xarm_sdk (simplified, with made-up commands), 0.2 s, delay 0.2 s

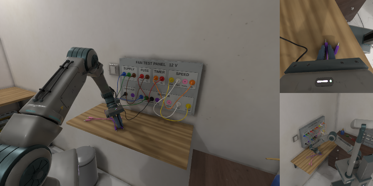R 421 368 16, 19 -54 -82, -95 -33 0, 10. Base. Camera 212 -313 487, 42 84 -34, 90 -44 2
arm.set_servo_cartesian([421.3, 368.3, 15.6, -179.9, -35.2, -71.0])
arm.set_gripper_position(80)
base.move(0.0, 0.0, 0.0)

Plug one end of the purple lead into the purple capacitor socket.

arm.set_servo_cartesian([415.1, 363.4, 31.5, -179.9, -35.1, -71.1])
arm.set_gripper_position(0)
base.move(-0.1, 0.0, 0.0)
